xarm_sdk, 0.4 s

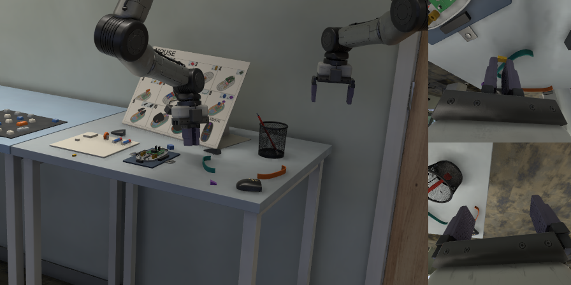R 54 -265 197, 0 0 -100, -43 -90 0, 94. L 121 144 62, -23 -3 -97, 12 -99 0, 12. Base. Camera -1479 734 542, 89 -37 -27, -36 -93 6
right.set_servo_cartesian([54.4, -265.0, 197.2, 179.8, 0.0, -25.7])
right.set_gripper_position(850)
left.set_servo_cartesian([120.8, 144.4, 62.2, 179.9, 13.4, 7.1])
left.set_gripper_position(104)
base.move(0.0, 0.0, 0.0)

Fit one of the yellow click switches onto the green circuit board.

right.set_servo_cartesian([54.4, -264.9, 197.2, 179.7, 0.0, -25.7])
left.set_servo_cartesian([72.1, 160.8, 67.4, 180.6, 50.4, 7.6])
left.set_gripper_position(2)
base.move(-0.1, 0.0, 0.0)
